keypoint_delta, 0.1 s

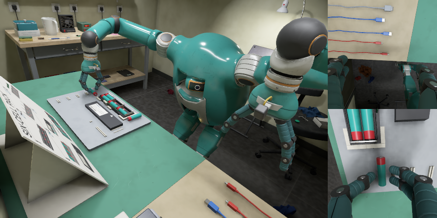R -312 459 886, -3 100 -3, -72 -5 -69, 25, tips 0 -22 146, 12 21 147, -12 21 147. L 240 287 347, 0 100 0, -69 0 72, 126, tips 0 75 145, 12 -74 147, -12 -74 147. Base. Camera 1324, 5 52 85, 99 -10 0

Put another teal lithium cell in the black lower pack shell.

R500509500494501494506501506t500504500i500495500m500495500 L500500500
